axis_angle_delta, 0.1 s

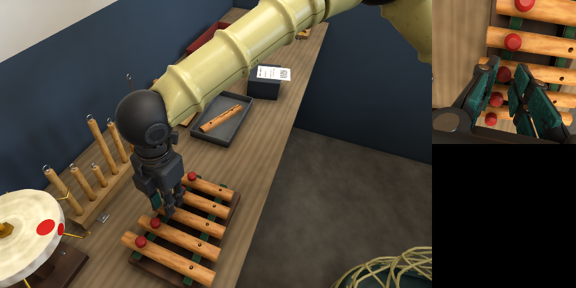R 833 9 93, -1 1 -100, -94 35 1, 24. Base. Camera 667 279 592, 14 -66 -73, -98 -21 0

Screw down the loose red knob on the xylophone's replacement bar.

position: 0.0 0.0 1.6; rotation: -0.33 -0.45 0.83 0.1
base: 0.0 0.0 0.0
